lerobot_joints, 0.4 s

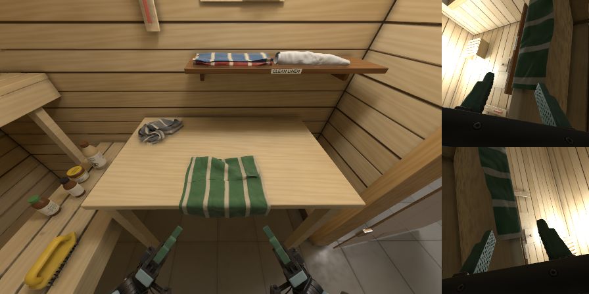R joints 24 36 -47 87 -158 -68 -119, 376 -160 732, 61 55 58, -70 2 72, 62. L joints 21 35 -42 92 15 61 68, 374 145 743, 59 -60 54, 67 -1 -75, 61. Torso joints 355. Base. Head 0 42. Camera 216 0 1262, 74 0 -67, 0 -100 0
{"right_j1.pos": 24.5, "right_j2.pos": 35.8, "right_j3.pos": -47.1, "right_j4.pos": 87.0, "right_j5.pos": -158.1, "right_j6.pos": -68.0, "right_j7.pos": -118.6, "right_grip.pos": 56, "left_j1.pos": 21.0, "left_j2.pos": 34.9, "left_j3.pos": -41.6, "left_j4.pos": 91.7, "left_j5.pos": 15.0, "left_j6.pos": 61.3, "left_j7.pos": 68.1, "left_grip.pos": 55, "t1.pos": 354.8, "forward.pos": 0.0, "left.pos": 0.0, "turn_left.pos": 0.0, "pan.pos": -0.1, "tilt.pos": 42.0}

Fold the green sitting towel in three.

{"right_j1.pos": 31.3, "right_j2.pos": 33.0, "right_j3.pos": -53.5, "right_j4.pos": 76.8, "right_j5.pos": -157.2, "right_j6.pos": -77.2, "right_j7.pos": -121.5, "right_grip.pos": 56, "left_j1.pos": 26.6, "left_j2.pos": 25.8, "left_j3.pos": -42.8, "left_j4.pos": 76.2, "left_j5.pos": 11.1, "left_j6.pos": 74.0, "left_j7.pos": 65.3, "left_grip.pos": 58, "t1.pos": 355.0, "forward.pos": 0.0, "left.pos": 0.0, "turn_left.pos": 0.0, "pan.pos": -0.2, "tilt.pos": 41.9}
